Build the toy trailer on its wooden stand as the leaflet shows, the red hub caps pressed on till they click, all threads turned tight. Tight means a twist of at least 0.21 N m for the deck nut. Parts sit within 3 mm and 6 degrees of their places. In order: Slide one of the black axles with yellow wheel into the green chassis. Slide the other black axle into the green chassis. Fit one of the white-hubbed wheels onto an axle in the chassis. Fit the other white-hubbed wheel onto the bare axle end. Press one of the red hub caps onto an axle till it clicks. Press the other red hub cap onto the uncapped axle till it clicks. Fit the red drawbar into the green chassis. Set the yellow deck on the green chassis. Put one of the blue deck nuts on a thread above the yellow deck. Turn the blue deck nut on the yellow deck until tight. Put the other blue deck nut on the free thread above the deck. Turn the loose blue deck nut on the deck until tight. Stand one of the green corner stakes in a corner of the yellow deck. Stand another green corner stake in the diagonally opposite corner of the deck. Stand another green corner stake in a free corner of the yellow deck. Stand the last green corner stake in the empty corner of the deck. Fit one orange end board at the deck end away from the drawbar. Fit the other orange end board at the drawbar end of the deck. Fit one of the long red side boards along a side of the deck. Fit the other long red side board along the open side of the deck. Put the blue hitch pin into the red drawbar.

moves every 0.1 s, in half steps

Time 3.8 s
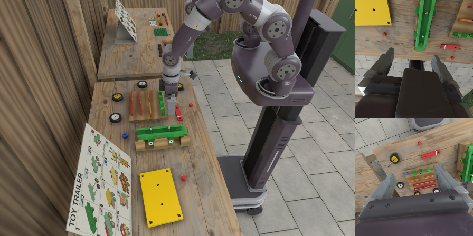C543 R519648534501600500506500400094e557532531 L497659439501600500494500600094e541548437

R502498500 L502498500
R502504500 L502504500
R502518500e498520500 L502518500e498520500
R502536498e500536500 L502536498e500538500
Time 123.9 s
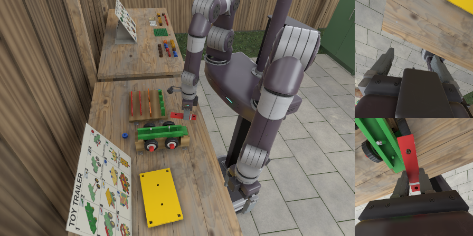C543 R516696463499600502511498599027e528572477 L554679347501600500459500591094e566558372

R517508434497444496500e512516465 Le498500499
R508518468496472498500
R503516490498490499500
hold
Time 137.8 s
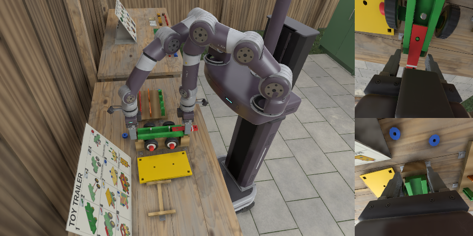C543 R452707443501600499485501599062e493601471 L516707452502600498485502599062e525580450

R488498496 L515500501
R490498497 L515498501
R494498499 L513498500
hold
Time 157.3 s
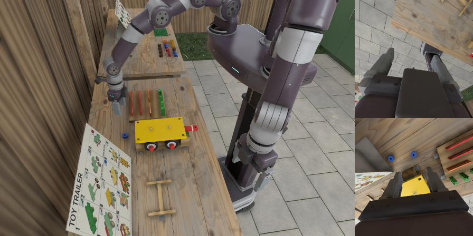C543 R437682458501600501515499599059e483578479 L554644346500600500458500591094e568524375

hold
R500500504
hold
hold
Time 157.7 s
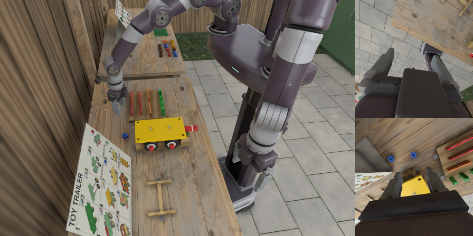C543 R437683459501600501515499599059e483578479 L554644346501600500458500591094e568524375

L503498504
hold
L501500503
R502508501e500512500 L501508503e498512499
R502522501e500526500 L501522503e500524500
R504536502e500540500 L501534503e500538500
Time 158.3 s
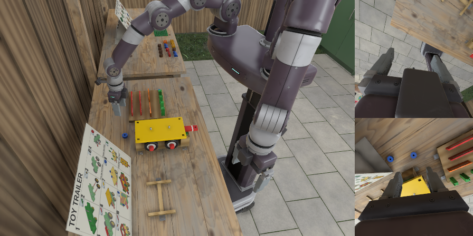C543 R437685459501600501515499599059e483581479 L554646347501600501458500591094e568526375

R501546503e500550500 L502544501e497546496
R501552503e498556499 L502552501e497552494
R501550503e498554499 L501552503e498552495
R502544501e500548500 L501544503e498548499
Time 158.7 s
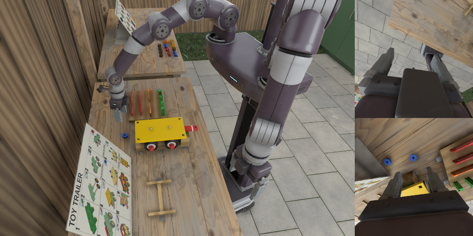C543 R437694459501600501515499599059e483591479 L554655346501600501458500591094e567536374

R502540501e500544500 L503540504e500544500
R501538503e498544499 L504538502e500542500
R501540503e498544499 L501540503e500544500
R501542503e500548500 L501542503e498546499
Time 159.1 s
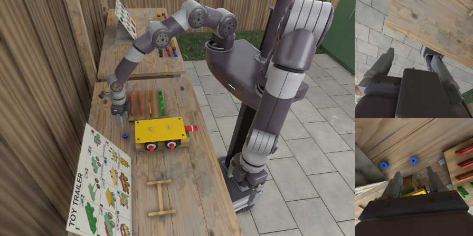C543 R437705459501600501515499599059e483600479 L555666347500600500458500591094e568545374

R502542501e500548500 L501542503e498546499
R502542501e500546500 L502542501e498544499
R502540501e498544499 L502540501e500544500
R501538503e498542499 L502536501e501542503
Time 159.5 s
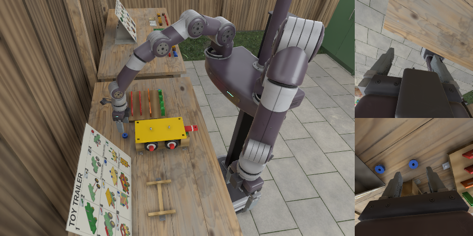C543 R437713459501600501515499599059e483609479 L554674347501600501458500591094e567554374

R501530503e500534500 L501528503e503536506
R501516503 L501516503e502524505
hold
hold
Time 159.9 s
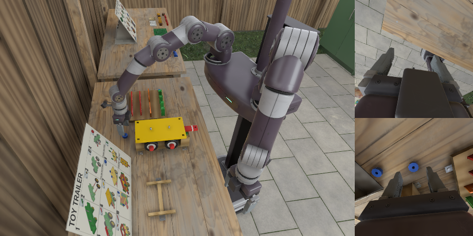C543 R437718459500600501515499599059e483614479 L554679347501600500458500591094e568559376

hold
hold
hold
R502506501500522500500
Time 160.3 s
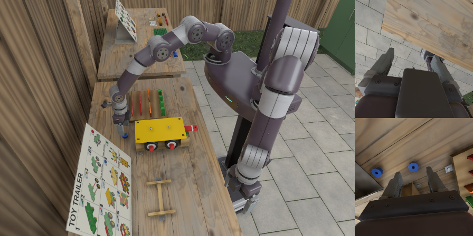C543 R437718459501600501515499599059e483614479 L554679346501600501458500591094e568559376

R502516501500542500500
R500526500500540500500
R500534500500528500500
R502538501500514500500
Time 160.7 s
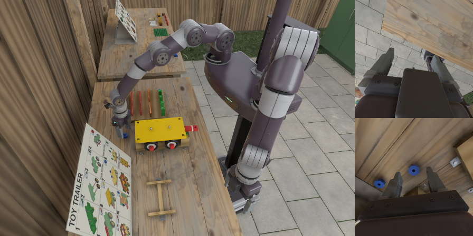C543 R437724458501600501541499591059e483619479 L554679347501600500458500591094e568559376

R501538503
R501532503499500502500
R501524503
R500510500
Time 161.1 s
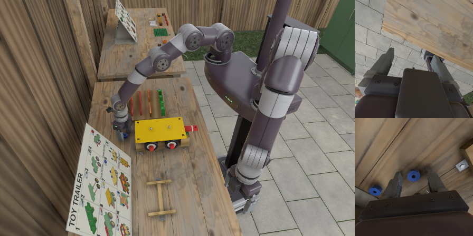C543 R437731458501600501541499591059e483626479 L554679347501600500458500591094e568559376

R502502501500500500460
R502498501500500500460
R501500503500500500460
R501500503499500502490
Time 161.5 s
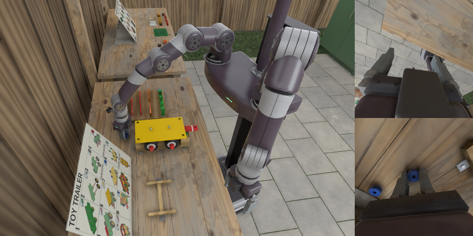C543 R436731458501600501541499591028e483627479 L554679347501600500458500591094e568559376

R501498503499500502490
R504498502500500500490
hold
hold
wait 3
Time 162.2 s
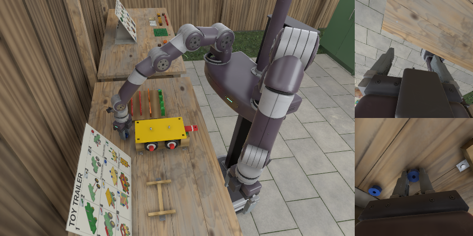C543 R437731458500600501541499591028e483626479 L554679347501600500458500591094e568559376

R501474503
R502448501
R504416500
R513396498
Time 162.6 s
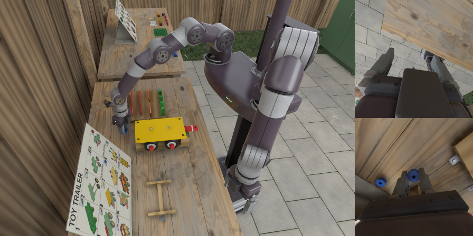C543 R437718458500600501541500591028e483616479 L554679347501600501458500591094e568559376

R526380493
R542378488501498498500
R561382483
R578394476501496498500
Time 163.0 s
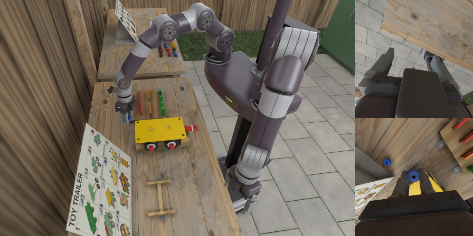C543 R447694455499600501540500591028e490591478 L554679347501600501458500591094e568559375

R596414472499494497500
R607436468500494496500
R607476468500496496500
R595512471501496498500
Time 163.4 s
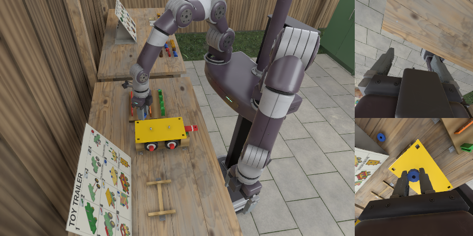C543 R468685448500600501537499593028e503575475 L555679347501600501458500591094e568559375

R562532481
R529532493499498497500
R509520500
hold
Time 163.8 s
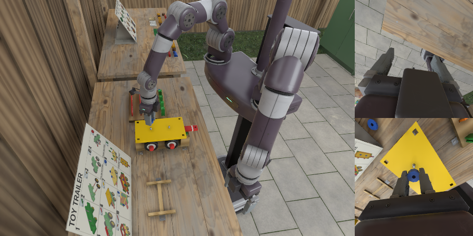C543 R473690446501600501536499593028e505577472 L554679346501600501458500591094e568559375

hold
hold
R501500503500486500500
R501504503500468500500
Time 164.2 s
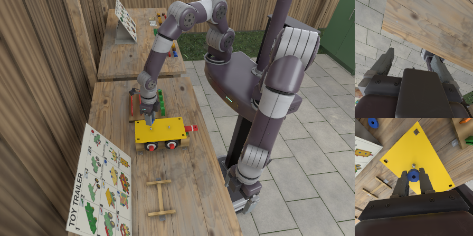C543 R473690446501600501529499596028e505577472 L555679346500600501458500591094e568559375

R501510503499446502500
R501512503499428502500
R501516503500418500500
R501520503500418500500
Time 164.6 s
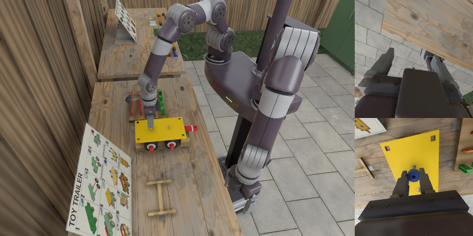C543 R473693446501600501485499599028e505579471 L554679346501600500458500591094e568559375

R501526503499442502500
R503530504499470502500
R503526504500488500500
R501518503
